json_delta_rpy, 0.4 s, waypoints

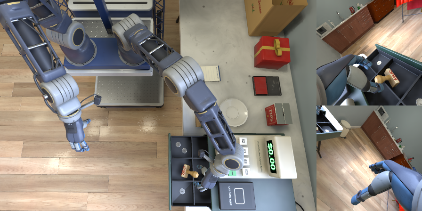R 633 3 299, 0 0 -100, 100 0 0, 81, tips 13 -10 103, 18 89 104, 3 90 105, -11 90 102. L 789 425 129, -9 -30 -95, -98 19 4, 55, tips 13 -4 105, 20 -70 105, 5 -72 105, -9 -34 55. Camera 694 261 974, -24 -1 -97, 0 100 -1

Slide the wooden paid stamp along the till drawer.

{"right": {"position": {"x": 0.1, "y": 0.1, "z": 0.0}}, "left": {"position": {"x": 2.0, "y": 3.9, "z": -20.1}, "rotation": {"roll": -1.9, "pitch": 0.6, "yaw": 0.5}, "grip": 0.61, "thumb": {"thumb_x": 0.1, "thumb_y": -4.5, "thumb_z": -0.5}, "index": {"index_x": -0.5, "index_y": 0.5, "index_z": 0.1}, "middle": {"middle_x": 0.0, "middle_y": 2.3, "middle_z": 0.0}, "ring": {"ring_x": 0.0, "ring_y": 0.0, "ring_z": 0.7}}}
